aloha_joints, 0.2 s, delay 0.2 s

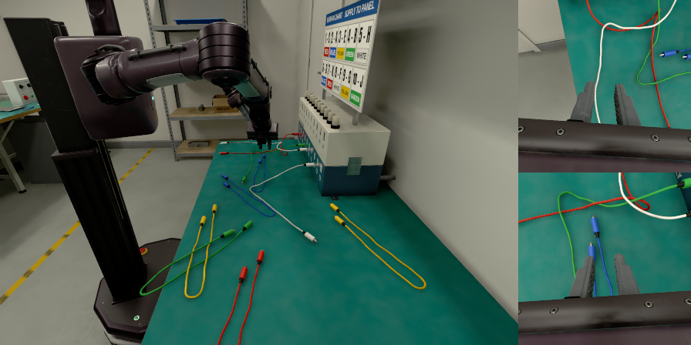R joints 104 44 -120 110 -33 1 93, 514 -52 89, 27 50 -82, 88 -47 0, 24. L joints 90 70 -92 115 -55 -6 97, 534 219 138, 45 -32 -83, -58 -81 0, 24. Torso joints 635. Base. Camera 189 -916 449, 29 84 -46, 94 -34 -2
[1.569, 1.229, -1.602, 2.007, -0.954, -0.101, 1.688, 0.22, 1.817, 0.763, -2.099, 1.918, -0.569, 0.017, 1.629, 0.22, 0.635, 0.000, 0.000, 0.000]

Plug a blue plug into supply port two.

[1.552, 1.366, -1.594, 2.031, -0.920, -0.024, 1.553, 0.22, 1.710, 0.512, -2.052, 1.682, -0.535, 0.097, 1.552, 0.22, 0.635, 0.000, 0.000, 0.000]
